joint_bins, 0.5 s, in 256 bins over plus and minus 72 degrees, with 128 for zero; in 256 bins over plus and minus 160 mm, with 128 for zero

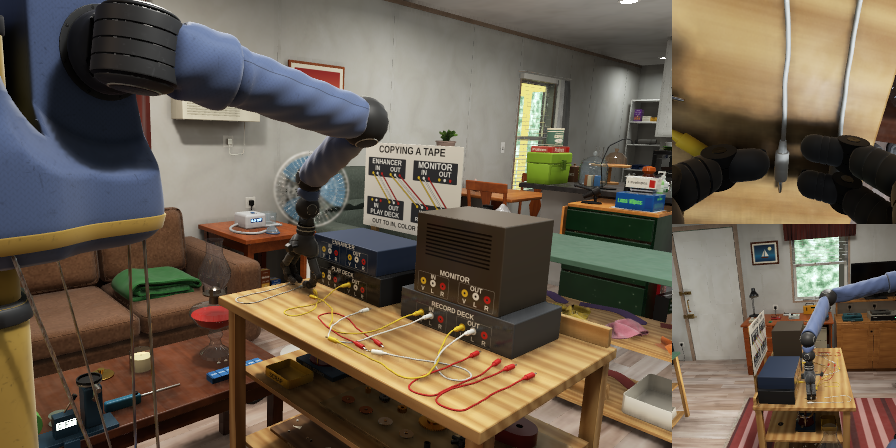R joints 82 10 -111 73 -61 0 68, 828 77 814, 1 10 -99, 6 99 10, 22, tips 0 -23 159, 15 22 160, -15 22 160. Torso joints 829. Base. Camera -414 -1041 1319, 77 61 -18, 62 -78 3

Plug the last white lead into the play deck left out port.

127 127 128 126 129 128 127 37 128 128 128 128 128 128 128 128 128 128 128 128 128
